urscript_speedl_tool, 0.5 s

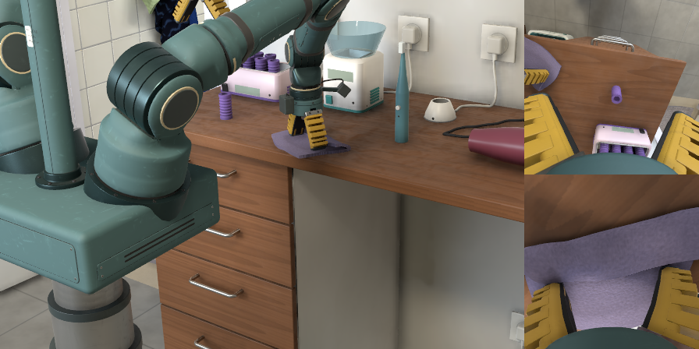R 68 648 1769, 0 100 0, 39 0 -92, 76. L -146 413 1879, 0 100 0, -79 0 61, 87. Camera 1538, -2 38 93, 100 4 0

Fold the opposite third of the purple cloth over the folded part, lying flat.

speedl(in_tool([-0.053, 0.024, -0.002, 0.01, 0.01, -0.79]), a=5) # right
rq_move(36) # right
speedl(in_tool([0.000, 0.000, 0.000, 0.00, 0.00, 0.00]), a=5) # left
rq_move(1) # left
